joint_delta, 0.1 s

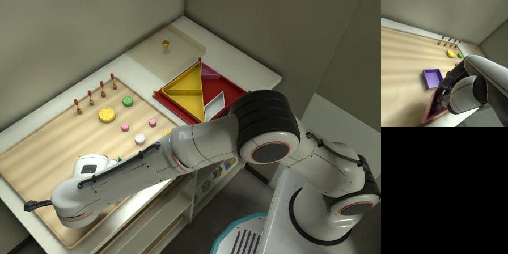R joints -29 38 90 -67 74 99, 667 171 96, 3 -4 -100, 43 -90 5, 0, tips 21 57 176, 34 74 178, 8 76 177, -14 59 80, -31 59 73. Torso joints 530. Base. Camera 277 496 1044, 19 -55 -81, -92 -38 4

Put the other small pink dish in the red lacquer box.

R521440536501509463501t504531487i496485493m499487493r500501499l500500499
